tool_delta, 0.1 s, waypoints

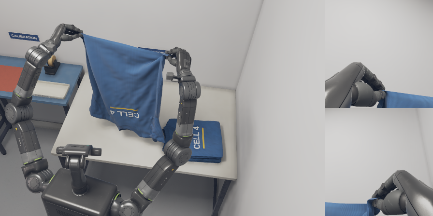R 58 882 1059, -57 38 73, 38 -67 64, 0, tips 14 41 125, 22 51 126, 5 51 126, -13 47 122, -28 49 110. L -339 883 1187, 78 39 49, 14 66 -74, 0, tips 15 -41 125, 20 -53 126, 6 -49 126, -12 -47 122, -28 -49 109. Base. Camera 2444, 3 76 65, 100 -4 0

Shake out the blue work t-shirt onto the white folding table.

R500500500t505534483i497480491m500491495r500500500l500501500 L499501499500500500501t503467483i499520491m499510494r500500500l500500500
